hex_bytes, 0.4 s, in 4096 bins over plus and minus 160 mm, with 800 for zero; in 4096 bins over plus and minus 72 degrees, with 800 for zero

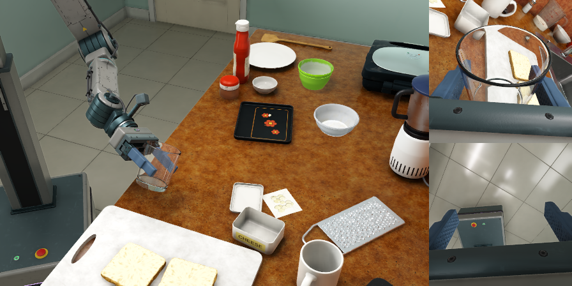R -819 570 509, 0 100 0, -97 0 -24, 110. L -124 673 763, 69 31 -66, -43 -55 -71, 78. Camera 793, -1 62 79, 100 1 0

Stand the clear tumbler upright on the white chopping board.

8018058028008008000005BBA888187B67E39CF625
